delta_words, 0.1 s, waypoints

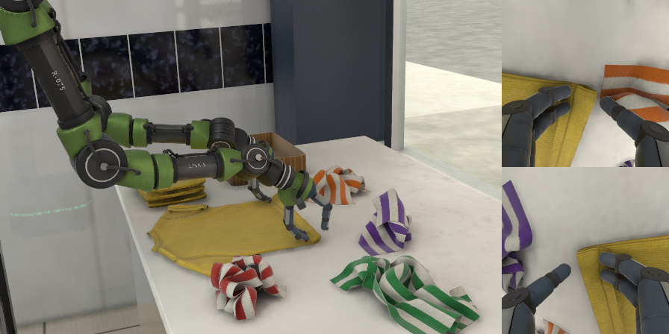R 118 614 1408, 34 94 10, -93 35 -11, 35, tips 0 -27 145, 12 25 146, -12 26 146. L 32 615 1684, 33 94 10, 83 -34 44, 35, tips 0 27 145, 12 -26 147, -12 -25 147. Base. Camera 644, -2 30 95, 100 5 0

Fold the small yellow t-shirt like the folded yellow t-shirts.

R right 6 away 2 tipaway 0 open 1t500498500i500500500m500500500 L right 6 down 1 away 2 tipaway 0 open 1t500500500i500500500m500500500 B500500500
